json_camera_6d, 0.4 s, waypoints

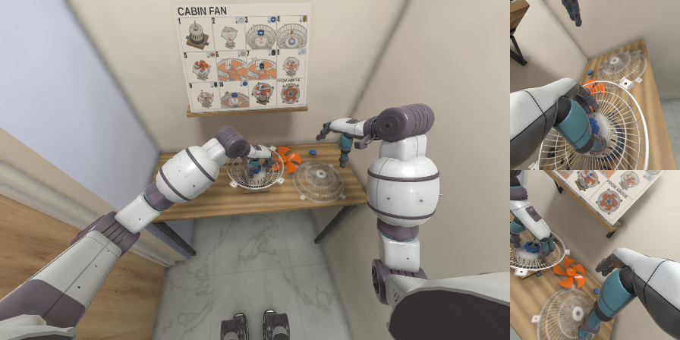R 290 -79 645, 1 53 85, -37 -79 50, 119, tips 21 -14 152, 30 130 154, 6 130 155. L 19 1 770, -3 60 80, -79 47 -38, 64, tips 21 -16 153, 34 -101 155, 9 -100 154. Base. Head -5 51. Camera 731, 0 -63 -78
{"right": {"position": [0.290, -0.079, 0.645], "rotation": [-0.930, 0.318, -0.187, -0.369, -0.786, 0.496], "gripper": 0.119, "thumb": [0.021, -0.014, 0.152], "index": [0.030, 0.130, 0.154], "middle": [0.006, 0.130, 0.155]}, "left": {"position": [0.019, 0.001, 0.770], "rotation": [0.609, 0.643, -0.465, -0.793, 0.474, -0.383], "gripper": 0.064, "thumb": [0.021, -0.016, 0.153], "index": [0.034, -0.101, 0.155], "middle": [0.009, -0.100, 0.154]}, "base": [0.000, 0.000, 0.000], "head": [-0.090, 0.894]}

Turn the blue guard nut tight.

{"right": {"position": [0.290, -0.078, 0.645], "rotation": [-0.930, 0.318, -0.187, -0.369, -0.786, 0.496], "gripper": 0.119, "thumb": [0.021, -0.014, 0.152], "index": [0.030, 0.130, 0.154], "middle": [0.006, 0.130, 0.155]}, "left": {"position": [0.033, -0.014, 0.782], "rotation": [0.675, 0.576, -0.462, -0.738, 0.520, -0.430], "gripper": 0.065, "thumb": [0.021, -0.016, 0.153], "index": [0.034, -0.101, 0.155], "middle": [0.009, -0.100, 0.154]}, "base": [0.000, 0.000, 0.000], "head": [-0.089, 0.894]}
